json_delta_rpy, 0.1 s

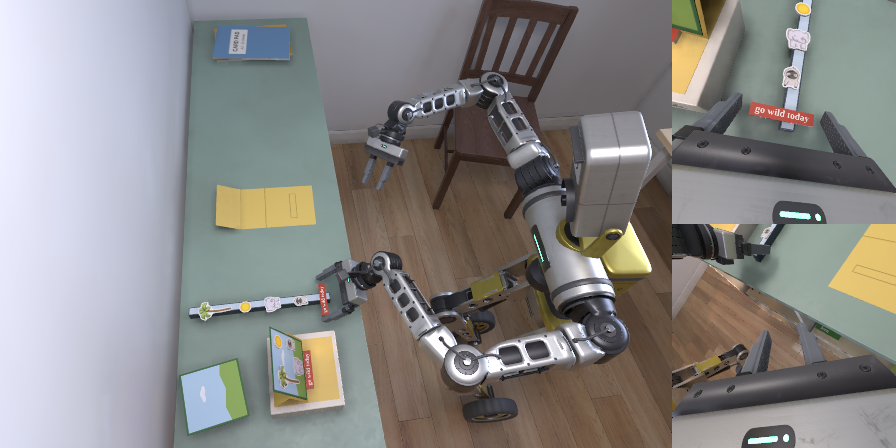R 474 -282 140, 35 62 -70, 77 -62 -17, 38. L 620 25 41, 70 7 -71, 10 -99 0, 110. Base. Camera 675 525 1142, -7 -55 -83, -100 5 6

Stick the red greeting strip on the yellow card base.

{"left": {"grip": 0.77}}
